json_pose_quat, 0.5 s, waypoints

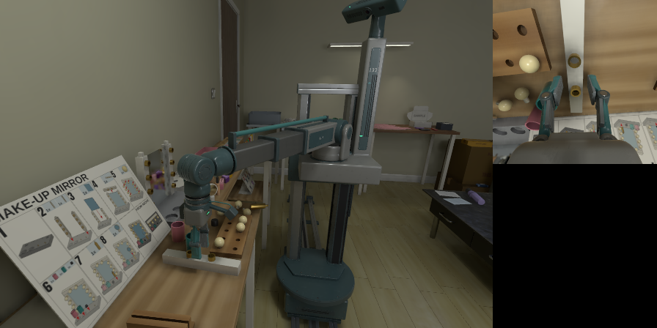R 716 -413 60, 0 0 -100, 100 -7 0, 42. Base. Camera 1306 -194 492, -94 -15 -29, -16 99 1
{"arm": {"position": [0.716, -0.413, 0.060], "rotation": [0.002, -0.731, -0.682, 0.001], "gripper": 0.042}, "base": [0.000, 0.000, 0.000]}

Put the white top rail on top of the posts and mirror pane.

{"arm": {"position": [0.716, -0.414, 0.033], "rotation": [0.002, -0.732, -0.682, -0.003], "gripper": 0.002}}
